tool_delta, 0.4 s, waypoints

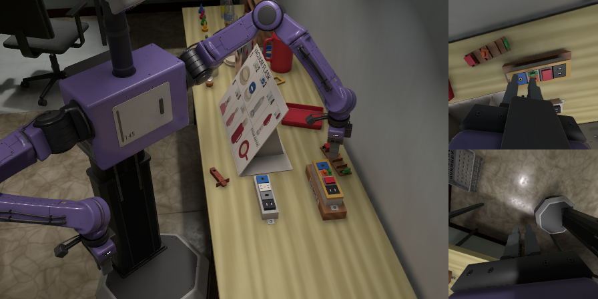R -318 1042 699, 0 100 -1, -68 0 74, 13. L 367 1028 1138, 6 100 -2, -28 0 -96, 24. Base. Camera 1185, 0 67 75, 100 0 0

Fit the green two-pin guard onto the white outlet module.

R500500500500500500500 L547447543504503458500 B500500500
